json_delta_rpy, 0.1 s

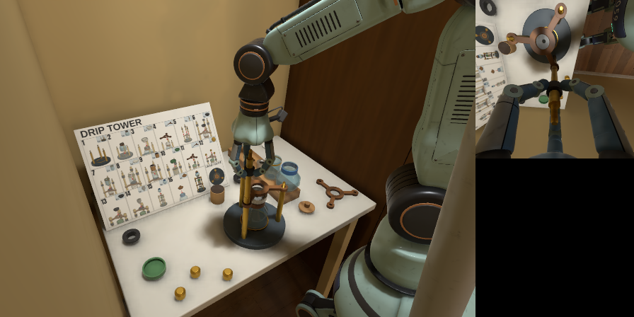R 306 81 260, 0 0 -100, -72 70 0, 20, tips 0 -19 147, 15 10 146, -15 9 146. Base. Camera 15 539 659, 48 -67 -56, -80 -60 4

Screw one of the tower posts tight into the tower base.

{"arm": {"position": {"x": -0.8, "y": 0.1, "z": -0.3}, "rotation": {"roll": 0.2, "pitch": 0.0, "yaw": -12.1}, "grip": 0.04, "thumb": {"thumb_x": 0.0, "thumb_y": 0.5, "thumb_z": -1.2}, "index": {"index_x": -1.8, "index_y": -0.9, "index_z": -1.2}, "middle": {"middle_x": 1.8, "middle_y": -1.2, "middle_z": -2.2}}}
